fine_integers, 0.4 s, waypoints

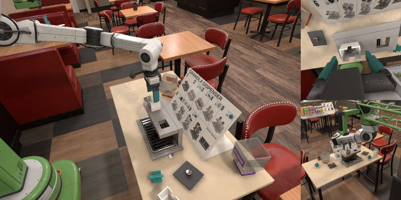R 866 -116 995, 0 0 -100, 2 -100 0, 88. Base. Camera 678 -813 1549, 18 75 -63, 95 -31 -9
86604,-11603,99499,31404,375,37,8816,0,0,0

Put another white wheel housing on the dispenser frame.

86603,-11631,99486,31388,567,4,8816,2966,-5107,-3
